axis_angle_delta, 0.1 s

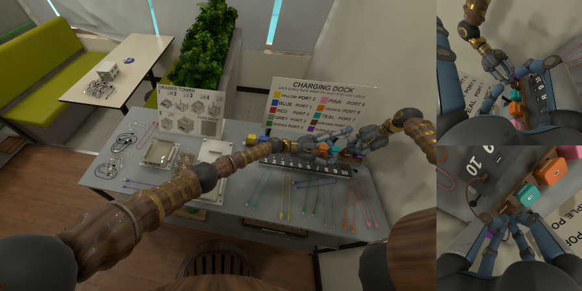R 652 -746 104, 15 10 -98, 97 -19 13, 1, tips 0 -11 178, 13 2 178, -2 10 178, -12 -3 180. L 570 -555 209, -10 -100 0, -100 10 0, 40, tips 0 30 163, 144 0 159, 0 -30 163, -146 0 157. Base. Head 0 54. Camera 110 -6 885, 58 0 -81, 0 -100 0

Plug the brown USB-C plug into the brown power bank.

right position: 0.1 0.0 -0.2; rotation: -0.48 0.88 0.00 4.0; gripper: 0.0; thumb: 0.0 0.8 -0.5; index: -1.4 -0.3 -0.8; middle: 0.2 -1.4 -0.8; ring: 1.6 0.3 -0.9
left position: 0.0 -0.1 0.0; gripper: 4.0; thumb: 0.0 0.0 0.0; index: 0.2 0.0 -0.2; middle: 0.0 0.0 0.0; ring: 0.0 0.0 0.0
base: 0.0 0.0 0.0
head: 0.0 0.1
